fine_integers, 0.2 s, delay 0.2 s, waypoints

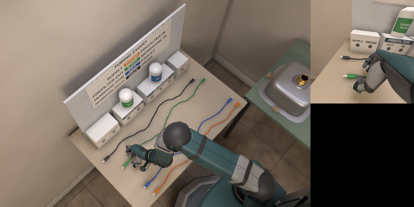R 507 269 817, 9 55 -83, 99 -16 0, 18, tips 17 24 106, 17 70 108, 6 44 74. Camera 147 403 2287, 32 -26 -91, -62 -79 1
50710,26856,81667,-20511,-17416,-6278,1792,1696,2375,10608,1697,6977,10752,627,4357,7412

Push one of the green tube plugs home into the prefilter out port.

50764,29107,78452,-20579,-17466,-6266,896,1696,2872,10608,1835,6103,10764,706,4351,7427
